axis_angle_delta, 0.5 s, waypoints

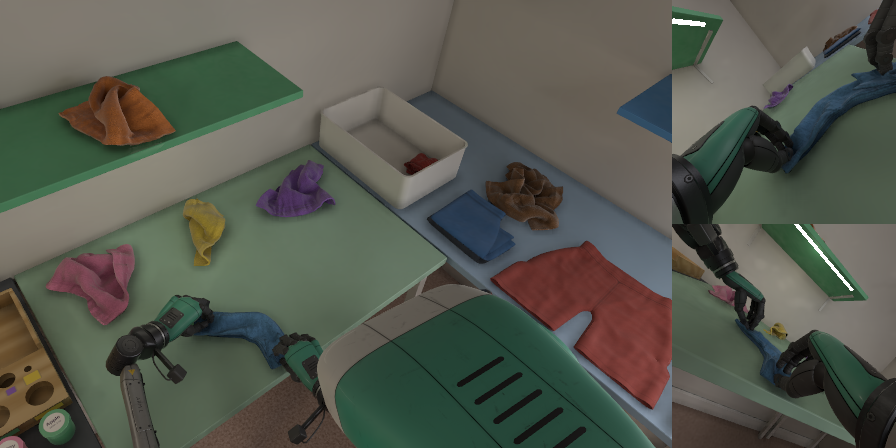R 433 -64 25, 66 -3 -75, 75 -4 66, 7, tips 16 36 124, 21 59 125, 4 57 125, -13 57 122, -28 59 110. L 613 16 19, 15 -49 -86, -27 82 -51, 0, tips 15 -40 123, 21 -53 125, 4 -53 125, -13 -49 122, -28 -50 109. Base. Camera 9 265 1015, 48 -50 -72, -65 -75 9

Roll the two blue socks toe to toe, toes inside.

right position: 0.3 0.0 -0.1; rotation: 0.04 1.00 0.00 19.5; gripper: 0.0; thumb: 0.0 1.3 -0.4; index: -0.1 -0.7 -0.2; middle: 0.0 -0.5 -0.2; ring: 0.0 -0.4 0.0; little: 0.0 -0.4 0.0
left position: 0.0 0.0 -0.1; thumb: 0.0 0.2 0.1; index: 0.0 0.0 0.0; middle: 0.0 0.0 0.0; ring: 0.0 0.0 0.0; little: 0.0 0.0 0.0
base: 0.1 0.0 0.0
